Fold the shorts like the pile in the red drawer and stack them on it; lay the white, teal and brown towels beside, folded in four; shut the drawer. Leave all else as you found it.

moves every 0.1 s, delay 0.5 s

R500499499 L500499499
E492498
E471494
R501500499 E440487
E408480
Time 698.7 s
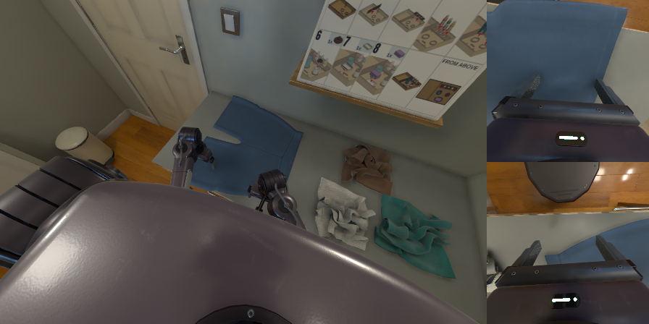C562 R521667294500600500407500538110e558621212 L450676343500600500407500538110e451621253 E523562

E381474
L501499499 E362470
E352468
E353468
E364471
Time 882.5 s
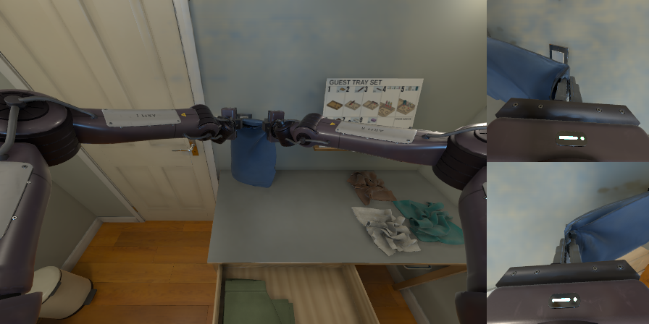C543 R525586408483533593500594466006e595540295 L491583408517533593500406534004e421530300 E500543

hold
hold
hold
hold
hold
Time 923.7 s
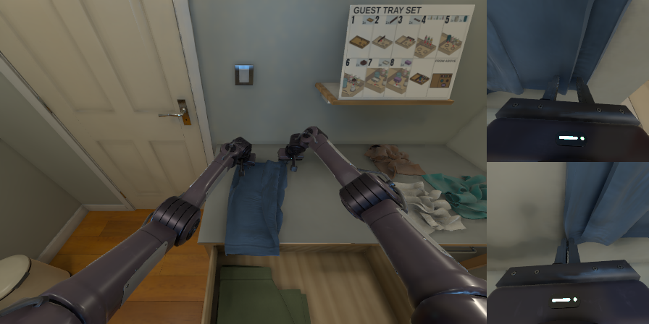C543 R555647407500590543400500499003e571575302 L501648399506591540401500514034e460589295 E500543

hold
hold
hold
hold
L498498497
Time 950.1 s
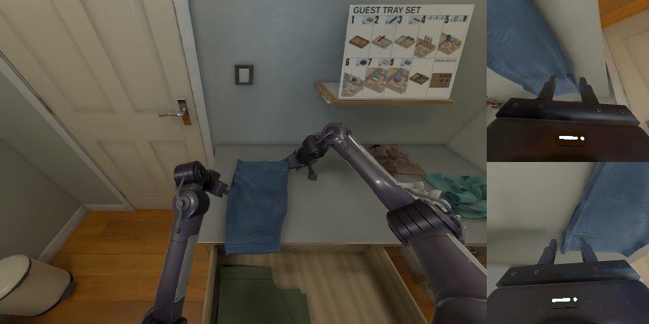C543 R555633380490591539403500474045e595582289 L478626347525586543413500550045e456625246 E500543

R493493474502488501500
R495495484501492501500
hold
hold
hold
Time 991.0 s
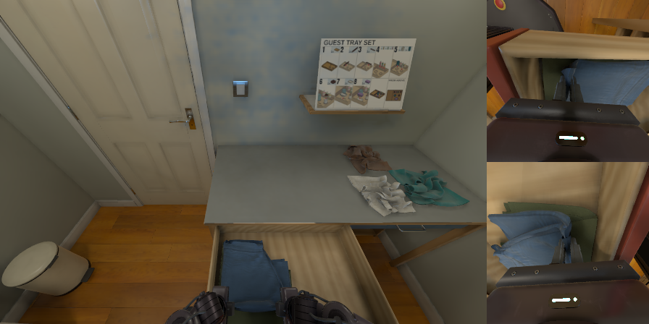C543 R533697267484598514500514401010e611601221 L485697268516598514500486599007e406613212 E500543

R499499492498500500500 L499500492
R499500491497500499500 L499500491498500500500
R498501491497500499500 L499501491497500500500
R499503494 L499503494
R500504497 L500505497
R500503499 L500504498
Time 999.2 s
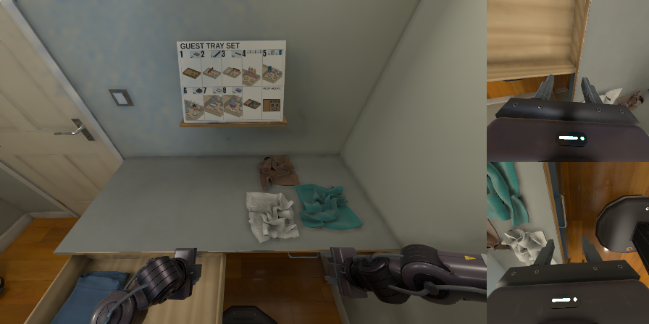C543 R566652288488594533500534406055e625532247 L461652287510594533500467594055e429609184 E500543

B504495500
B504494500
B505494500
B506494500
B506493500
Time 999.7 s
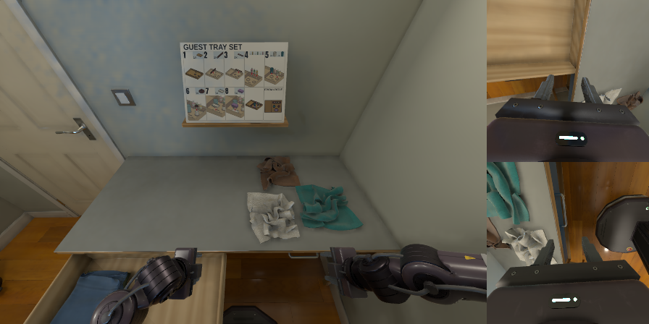C543 R567652289489594534500534406055e627532248 L462652288510594533500466594055e431609186 E500543

B506492500
B506492500
B506492500
B506492500
B506492500
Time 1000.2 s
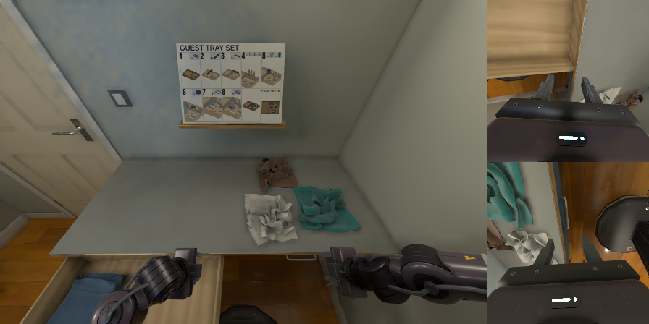C543 R568652289489593534501534406055e627532248 L462652288511594534499466594055e431609187 E500543

B507492500
B507492500
B507492500
B506492500
B506492500
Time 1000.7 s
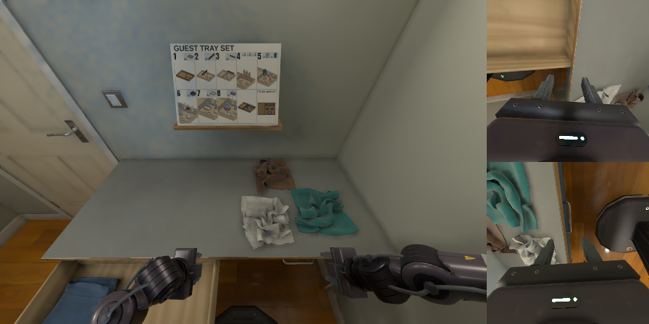C543 R567652289489593534501534406055e627532248 L462652288510594534499466594055e431609186 E500543

B506493500
B506493499
B505493499
B505494500
B505495501
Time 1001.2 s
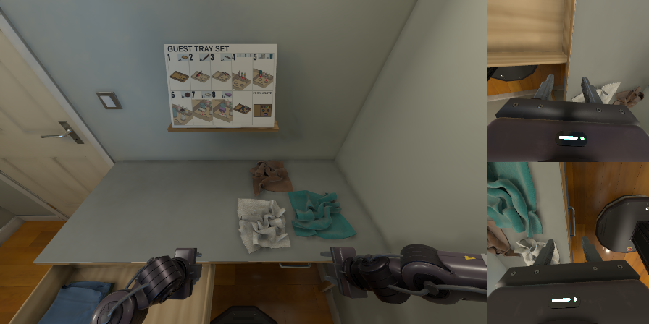C543 R567652289489594534500534406055e627532248 L462652288510594534499466594055e431609186 E500543

B504495500
B503495500
B503496500
B503496500
B503497500
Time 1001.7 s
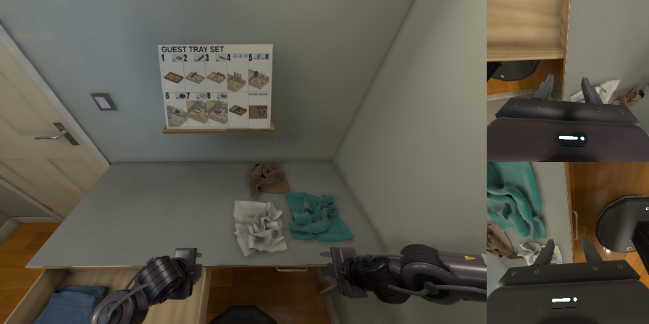C543 R567652289489593534500534406055e627532248 L462652288510594534499466594055e431609186 E500543

B502498500
hold
hold
hold
hold
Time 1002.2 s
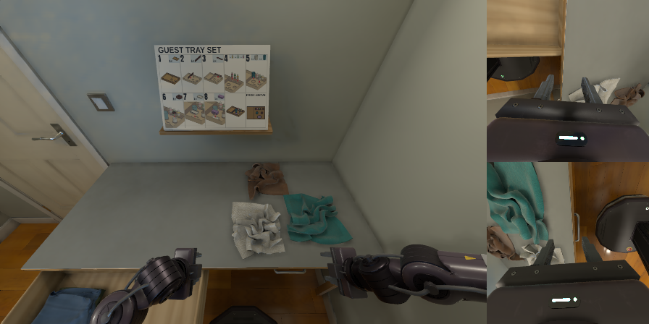C543 R567652289489593534501534406055e627532248 L462652288510594534499466594055e431609186 E500543

hold
hold
hold
hold
hold
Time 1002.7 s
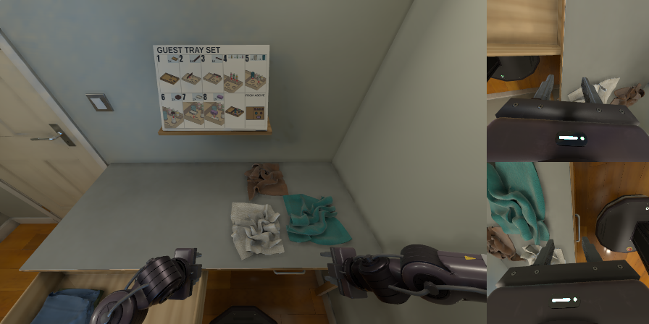C543 R567652289489593534501534406055e627532248 L462652288511594534499466594055e431609186 E500543

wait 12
B497505501
B491516503
B484527504
B481531505
B484526505
B492513502
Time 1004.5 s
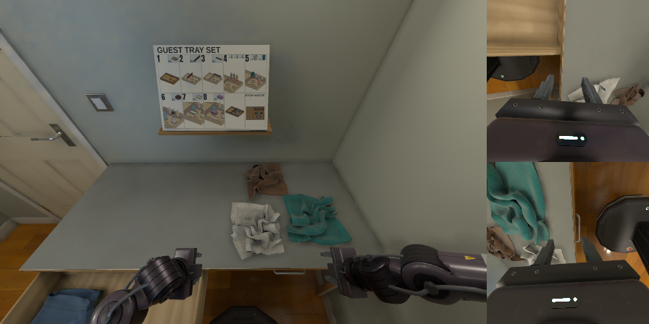C543 R567652289489593534501534406055e627532248 L462652288510594534499466594055e431609186 E500543

hold
hold
hold
hold
hold
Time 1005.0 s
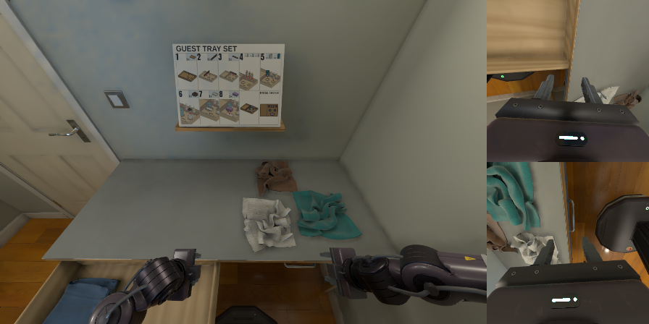C543 R568651289489593534501534406055e629533249 L463652288511593534499466594055e433609187 E500543

hold
hold
hold
hold
hold
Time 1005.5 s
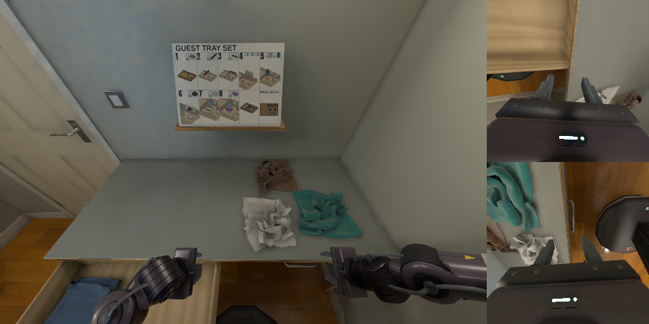C543 R567652289489594534500534406055e626532247 L462652288510594533500466594055e430609185 E500543

B498503491
B494509474
B490515457
B487518446
B486520441
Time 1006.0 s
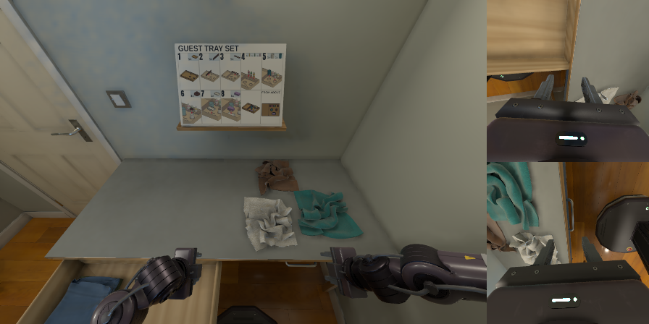C543 R567652289489593534501534406055e627532248 L462652288510594534499466594055e431609186 E500543

B487519444
B490516454
B493510470
B497504488
hold
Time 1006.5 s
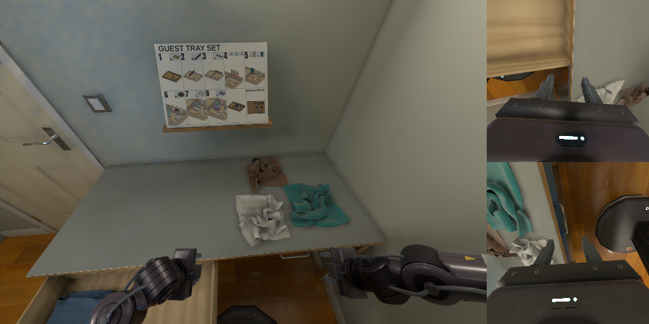C543 R567652289489594534501534406055e627532248 L462652288511594534499466594055e431609185 E500543

hold
hold
hold
hold
hold
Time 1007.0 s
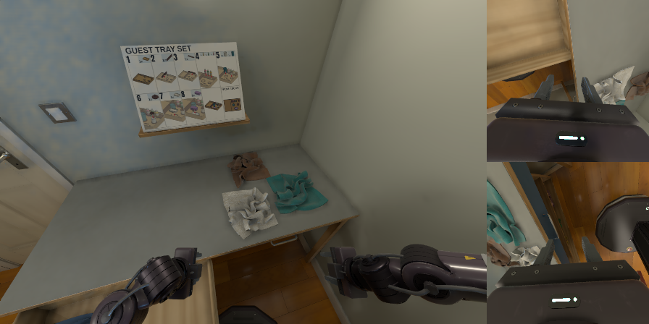C543 R568652289489593534501534406055e628532249 L463652289511594534499466594055e432609187 E500543

hold
hold
R495500501499501500500 L499500503500501500500
R490500502499503500500 L499500506500502501500
R489501504499503500500 L499500507499503501500
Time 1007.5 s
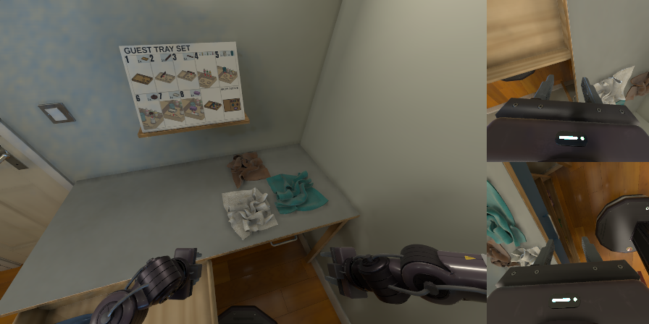C543 R567652289489593534501534406055e627532248 L462652288511594534499466594055e431609186 E500543

R492500504499504500500 L499500507499503501500
R497500503499505499500e506548473 L500500507499502500500
R491500503498503499500e503564470 L498500507499503501500
R486500504498502500500e495561484 L498499507500503501500
R487500504499502500500e493545494 L498500507500502500500
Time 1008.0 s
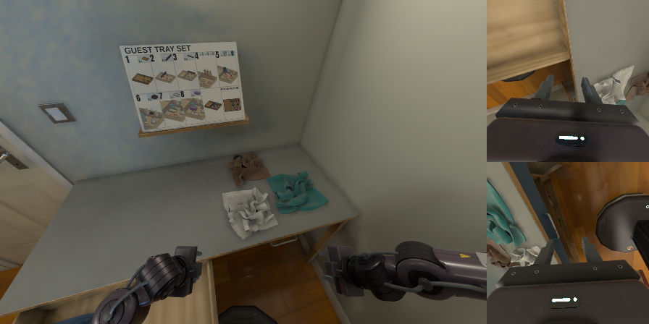C543 R566652290490594533499533406055e629537247 L462652290510594533501466594055e435611187 E500543

R492500502 L499500504500501500500e500502502
Le486500497
Le484498496
L499500498500500500500e487498497
R494501501499502500497 L499500505499502500497e498504505
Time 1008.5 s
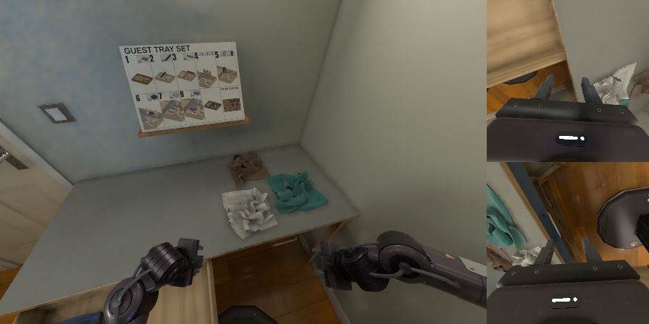C543 R561653293492595531493530405055e630565236 L462652294511594531507468595055e449614192 E500543

R482503508497506500500e479556515 L498501515499505501500e512511518
R474502513496509500500e469564533 L498501521498507502500
R474501513496507500500e475535545 L498501520498507502500
R479501510497505499500e488502549 L498500516499505502500
R483500507498505499500e495487547 L498500512499504501500
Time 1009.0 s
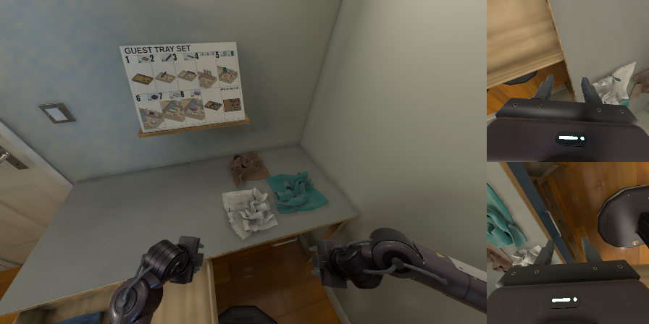C543 R559653293492595531492530405055e629570235 L462652295511595531508469595055e446614191 E500543

R485500505498505500500e493483543 L499499510499504501500
R486501505498505500497e490484540 L500499510499504501497
R480501508497507500500e482483546 L499500516499506502500e499507522
R474502512496508500500e473483551 L498501521498507502500e496508529
R470502515495509499500e467484549 L497501525498508502500e500508533
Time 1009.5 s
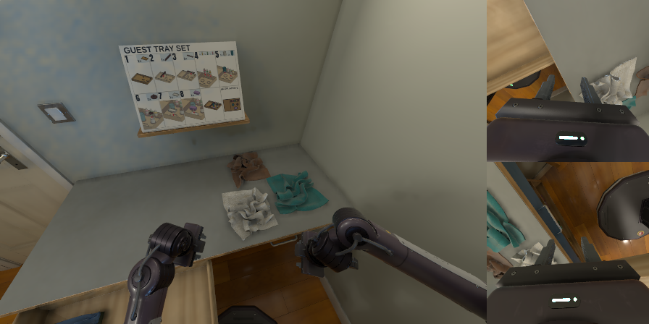C543 R548654298496597526480524405052e618590252 L461653304511596526519472594052e453620202 E500543

R466502516495511500500e461485546 L497501528498510502500
R463502516495512500497e457484542 L497501529497510503497
R462502516494512500500e453481538 L498501530497511503500
R462502517494512500500e454479532 L498500530498511503500
R462503517495512500500e454479526 L498500530498510503500
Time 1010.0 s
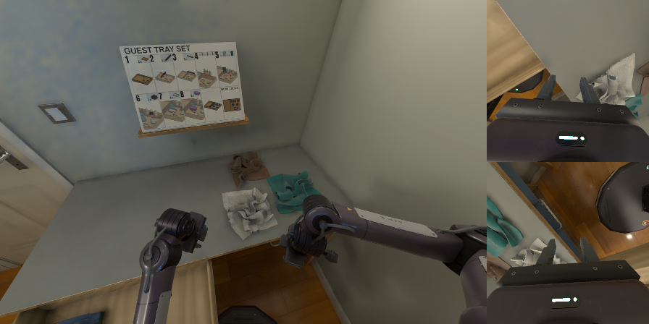C543 R538655304499598521469520407049e609581278 L461653313511597522530476592049e455624215 E500543

R466503515496511500500e457479520 L499501530497511503500
R478502509497508501500e472486511 L504503528498513503500
R489502504498505501497e487496504 L510505526499514503497
R494503502499504502500e493498502 L513505525500514503500
R494503502499504502496e493498502 L513505526500515503500
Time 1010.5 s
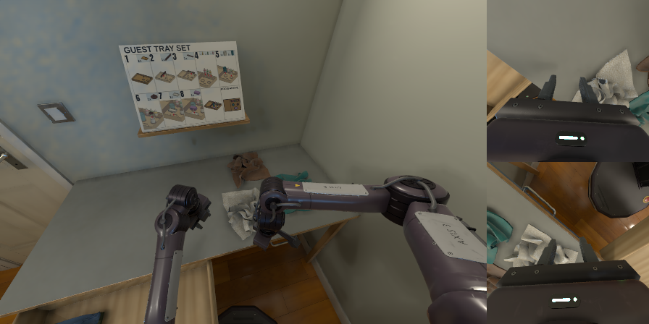C543 R518657313503599510448510415046e586570299 L460654330510598514549483585046e457626236 E500543

R494503503499504501500e494501501 L512505526500515503500
R493503503499504501500e492503501 L511505526500515503500
R492503503499504501500 L511505526499515503500
R492503503499504501500 L511505526499514503500
R493503502499504501500 L512505526500514502497
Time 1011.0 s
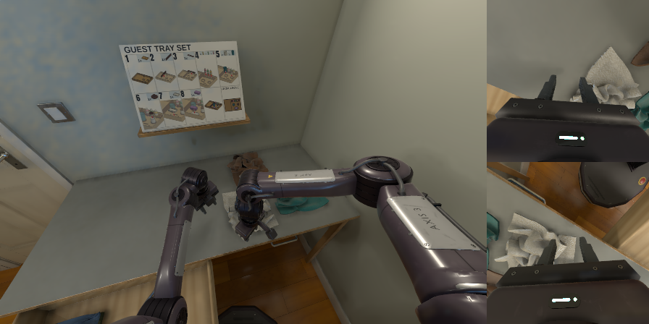C543 R507659318503600504436505423044e572564305 L464656346507599508570489571043e455623254 E500543

R494503502500504501497 L511506525500515502500
R493503503500504501500 L511505526499515503500
R494502503499503501500 L509504522499513503500
R497501501499502501500 L505501511
hold
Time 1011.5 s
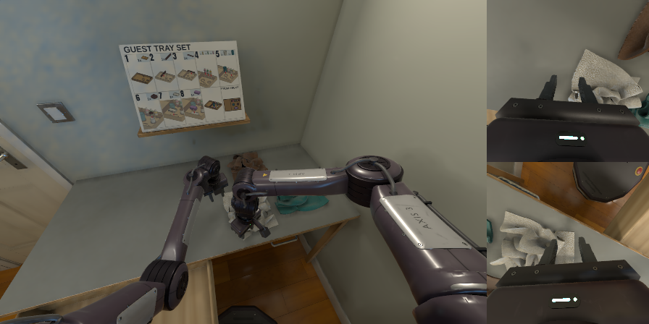C543 R503661320502600501430502428042e568565305 L470660361502600505588496548043e453615271 E500543

hold
L500499498
hold
hold
hold
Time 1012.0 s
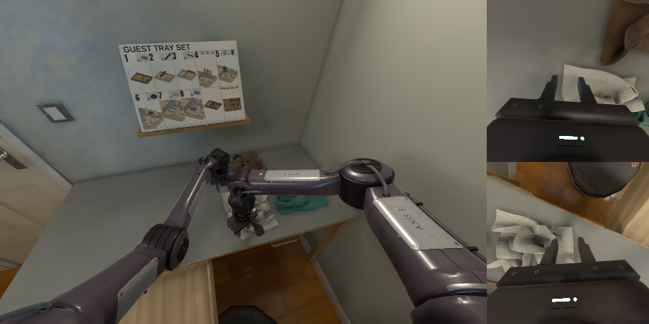C543 R500663322500600500426500433039e566567305 L475663373499600503597501526040e452604285 E500543

hold
R500499498
hold
hold
R501499499 L501499498
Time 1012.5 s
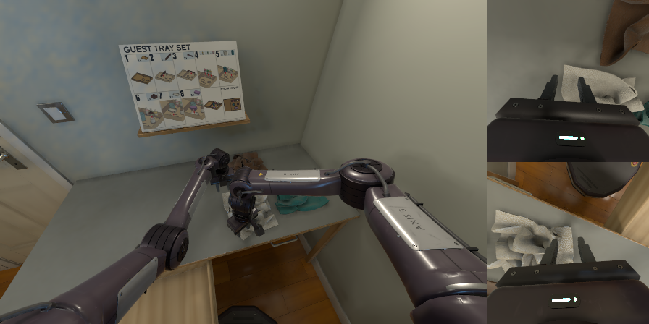C543 R500663322500600500426500433039e566567305 L475663374499600503596500526040e452604286 E500543

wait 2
L500498498
hold
L500499498
R499503498501500499500 L500504499500501499500
R496509496502499499497 L500510499499501498497
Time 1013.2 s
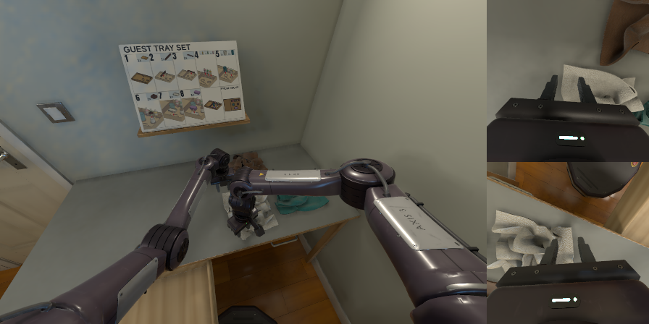C543 R500663322500600500426500433039e566567305 L475663374499600503596500526040e452604285 E500543

R494512495502499499500 L499513500499500497500
R494512496502499498500 L500514501499500497500
R497511497 L501511500
R500511498501500499500 L501509499500500499500
R502510500 L501507499501500499500
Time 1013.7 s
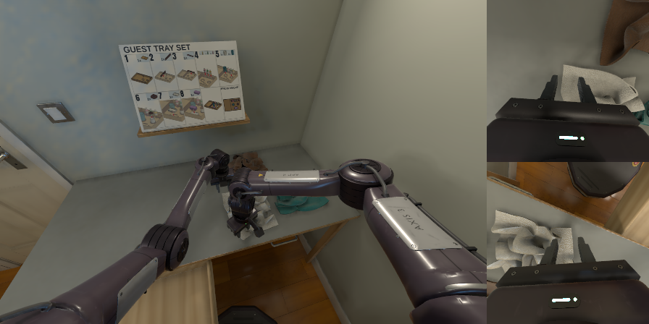C543 R499664321501600501426501433039e565567305 L475664374500600503597499526040e452604285 E500543

R502509500501500499500 L501506499501500498500
R502507501 L501506498
R503505502 L500504499
R505503503 L500503499
R505503503 L501503498
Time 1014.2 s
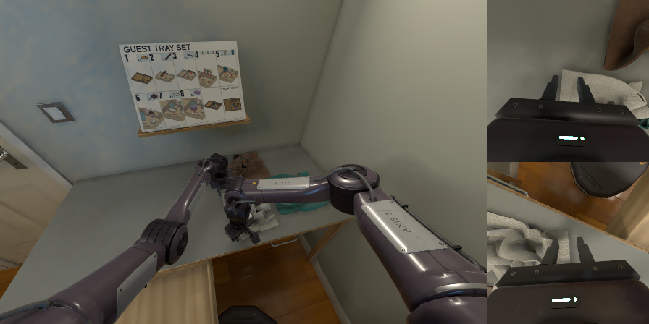C543 R498671320503600503427505432036e561571305 L475671374504600501597496526037e452601288 E500543

R504502502 L501501498
R502500500 L500500498
hold
hold
hold
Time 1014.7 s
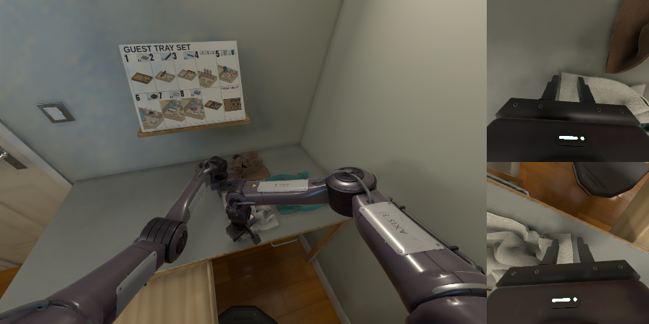C543 R499674322504600504427506432036e561572304 L476675375505600502596494526037e451601288 E500543

R500500499 L500499498
R500501499 L500501498
R501502499 L500501498
L500501498
R500502499
L500501498
L500502498
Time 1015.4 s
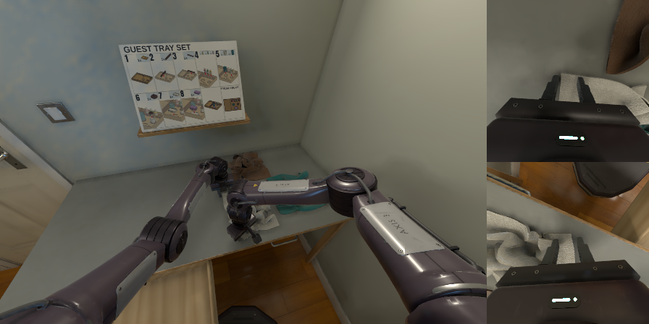C543 R500675322504600504427506432036e561573304 L475675375505600502596494526037e451600289 E500543

R501502499
hold
L500502498
hold
hold
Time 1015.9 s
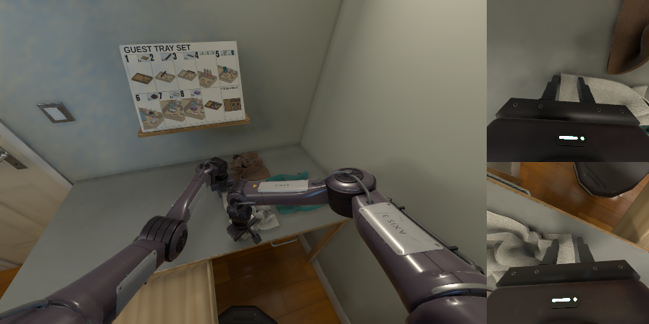C543 R500675323504600504427506432036e561573305 L475676375506600502596494526037e451600289 E500543

hold
R500502499500500501488 L500502498500500501488
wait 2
R501502499499500500500
L499502497499500501497
hold
L499503497
hold
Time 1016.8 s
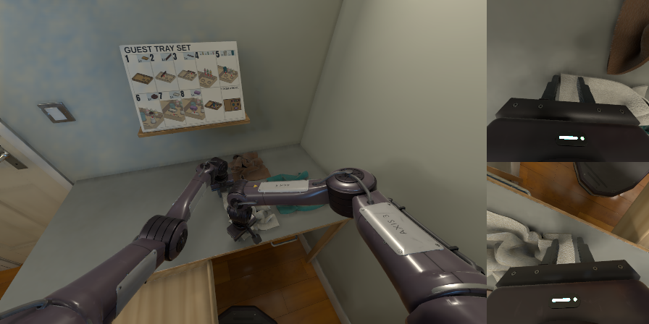C543 R500675323504600505427506432036e561573305 L476676375506600502597494525037e451600290 E500543

R499502498 L499502497
R499503498499500501497
R499502498499500501490
R499502498500500501497 L499503497
hold
hold
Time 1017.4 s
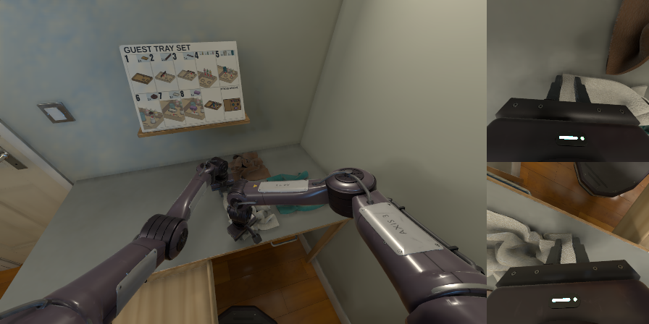C543 R500675323505600504427506432024e561573305 L476676375505600502597494525025e452599290 E500543

R500502498499500500509
R500502499
R501501499500500500488 L499503497500500500490
L499503497500500500490
L499503497500499501490
R500502499
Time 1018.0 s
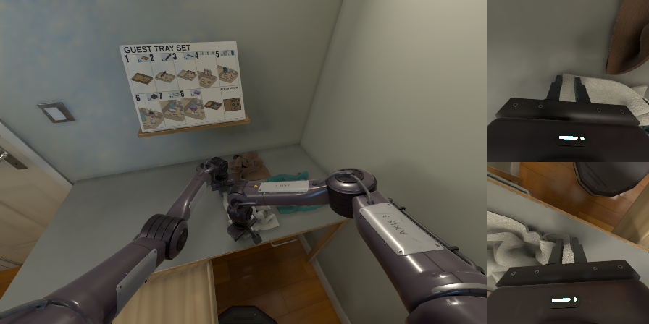C543 R500676323504600504427506432024e561573305 L476676376505600502597494525025e452599290 E500543

hold
L500503497500500500492
hold
L501503497
R500500500500500500500 L500499499
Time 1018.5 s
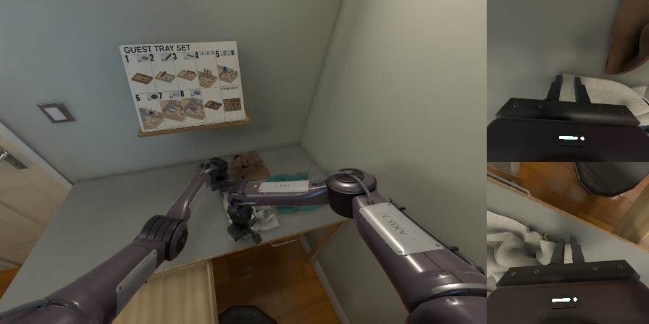C543 R500676323504600505427506432013e561573305 L476676375505600502596494526019e451600290 E500543

hold
hold
hold
hold
R500500499500500500494 L501501498500500500495
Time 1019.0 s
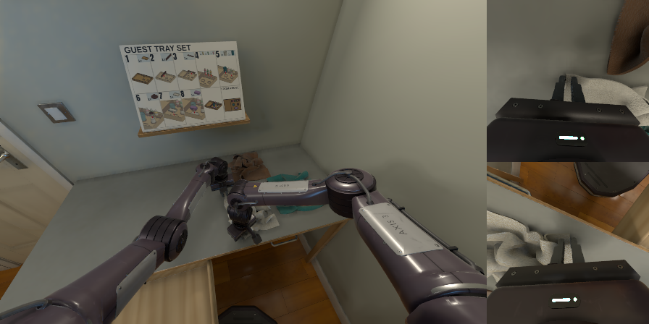C543 R500676323505600505427506432013e561573305 L475676375505600502596494526012e451600290 E500543

R500500499500500500494 L501501498500500500495
R501500499500500500494 L501500498500500500495
hold
R501501500
hold
L501503497500500500500
hold
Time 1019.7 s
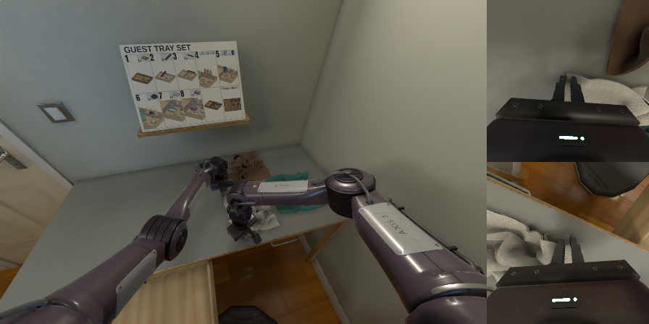C543 R500675323505600505427507432007e561573305 L475675375505600502596495526010e451600290 E500543

L501503497500500500490
hold
hold
hold
hold
hold
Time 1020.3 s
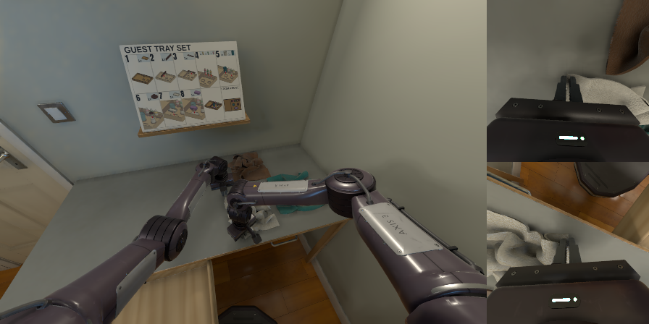C543 R500675323505600505427507432005e561573305 L475675376505600503596494526006e451600290 E500543

L500504497
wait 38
Le505501498
Le508504495
L500504497e508503496
Le508501498
hold
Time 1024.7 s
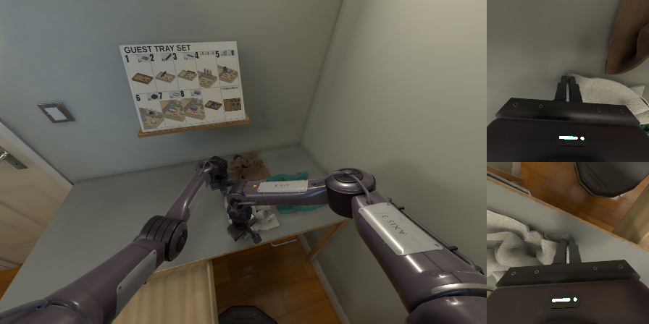C543 R500675323505600505427507432005e561573305 L475675376505600503596494526005e451600290 E500543

R500500499 L500504497e508498500
R499493499 L499497495
R498482498501500500500 L498486493500499499500
R497476497501501499495 L495480492
R496475496501501499500e497483504 L495476493500499499500
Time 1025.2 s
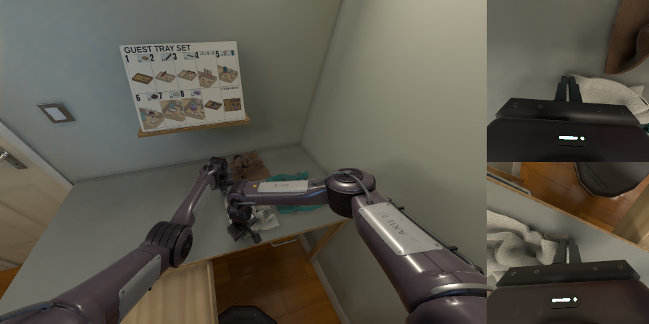C543 R500675323505600505427507432005e561573305 L475674376506600503596494526004e455602287 E500543

R496475496e495478505 L497475493500499499500
R497475497501500499500e493475505 L498476494500499498500
R497475497e492475504 L498476495500498498500
R497476498501501499500e491474503 L497476495
R499477498503499497500e489473502 L492477493501495497500
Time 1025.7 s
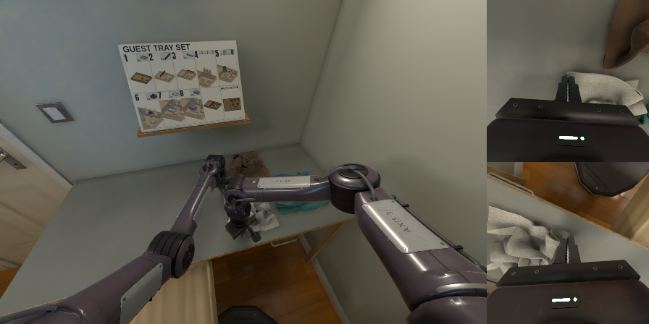C543 R499668322505600505426508433004e561570305 L474668373507600503596493527003e456606282 E500543

R503477497505497495500e488473501 L485478492503489494500e500503497
R504477497505496494500e488471499 L481477492505487493500e500509487
R505478498506496494500e485470497 L479475490506485493500
R504478498506496494500e486471496 L479477490505486493500
R504477498506496494500e485470494 L481478492504487493500
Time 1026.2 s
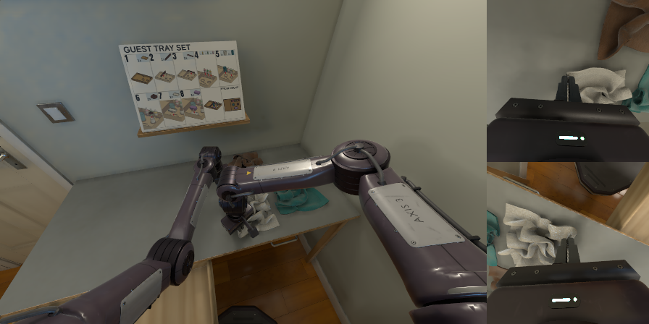C543 R497654321507599508426511433003e558556307 L473655371510599503595490530003e456609279 E500543

R505478499506496495500e485469492 L481478493504487493500
R505478498506496495500e486472491 L481478492504487494500
R505477498506496494500e485472489 L482477492505486494500
R505477497506496494500e484472487 L481477492505486493500e497503496
R505477497506496494500e485473485 L481477493505487493500e494502499
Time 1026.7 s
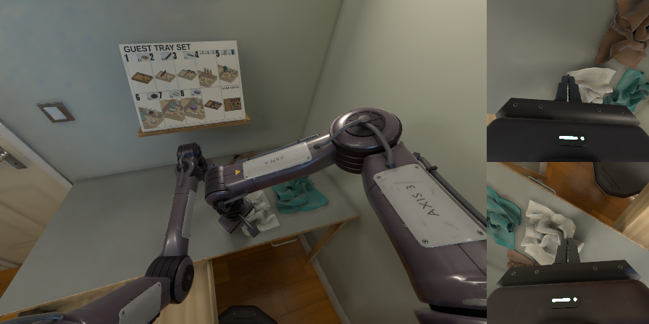C543 R499642321517597520434526430003e552540307 L462642367521597516582474550003e457615272 E500543

R505477499506496494500e488478487 L481477492505487494500e496501499
R508478503507493495500e498482490 L485477488506487495500e496504493
R512479508508489497500e507482492 L490478484507486496500e495508486
R514479511509487498500 L492478481508486497500
R514478511509487497500 L492478480509487498500
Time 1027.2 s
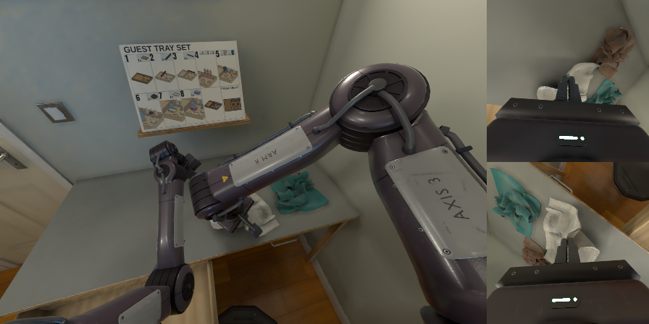C543 R502629320525591533443541429003e543523301 L451630363527591531562459566003e457617267 E500543

R513478511509487497500 L492478480509487497500
R512478511509486497500 L491478481508486497500
R513479512509486497500 L491479481508486497500
R513479512509487497500 L491479480509487497500
R512478511509487497500 L491478480509487497500
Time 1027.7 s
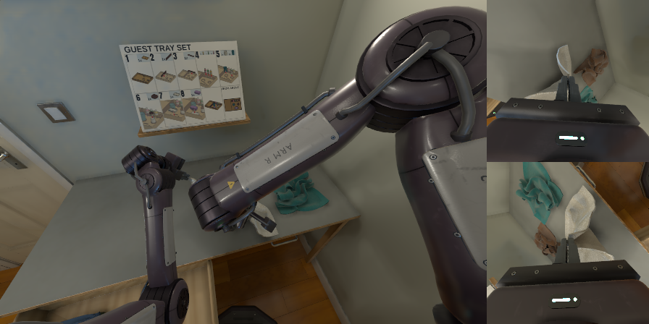C543 R507617324524583551460556427003e544511294 L443618355524583550540445573003e455621260 E500543

R512477510509486497500e524486487 L491477480509486497500
R512478510509486497500e532491490 L490477480509486497500
R512479509508487497500e536497492 L490479480508487497500e467502480
R508486506506492498500 L494486487505492498500
R503494502 L499495495502497500500
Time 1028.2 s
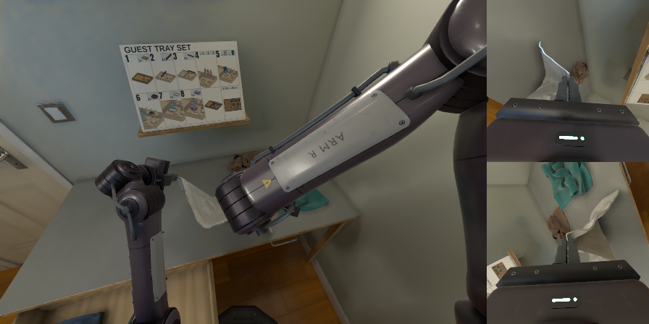C543 R514605331513572569482570431003e553503289 L438606345513572568517431570003e453625247 E500543

L500499499
R499500500500500500500
hold
R501499498
hold
